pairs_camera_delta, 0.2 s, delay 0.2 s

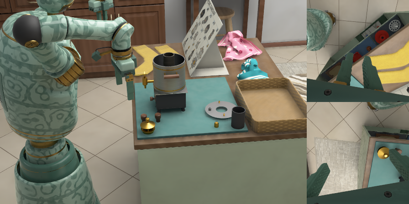R -98 -47 1537, 4 86 51, -38 -46 81, 110. L -245 -383 2173, 4 86 51, 76 -35 55, 19. Base. Camera 1024, -4 -86 -51

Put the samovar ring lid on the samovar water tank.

R: position x=+0 y=+0 z=+0 rotation rx=+0.1 ry=+0.0 rz=-0.1 | L: position x=+0 y=+0 z=+0 rotation rx=+0.0 ry=+0.0 rz=+0.0 | base forward=+0 left=+0 turn_left=+2.1
